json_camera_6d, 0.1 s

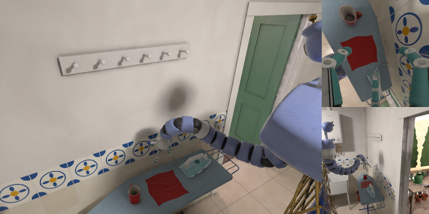R -14 299 1213, -23 71 66, 30 -60 74, 121, tips 0 -69 147, 59 34 147, -59 34 147. Camera 2049, 0 -88 -48
{"arm": {"position": [-0.014, 0.299, 1.213], "rotation": [-0.926, -0.370, 0.070, 0.296, -0.598, 0.744], "gripper": 0.121, "thumb": [0.000, -0.069, 0.147], "index": [0.059, 0.034, 0.147], "middle": [-0.059, 0.034, 0.147]}}

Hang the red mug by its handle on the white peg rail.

{"arm": {"position": [-0.064, 0.311, 1.183], "rotation": [-0.843, -0.488, 0.227, 0.485, -0.505, 0.714], "gripper": 0.121, "thumb": [0.000, -0.069, 0.147], "index": [0.060, 0.035, 0.146], "middle": [-0.060, 0.035, 0.146]}}
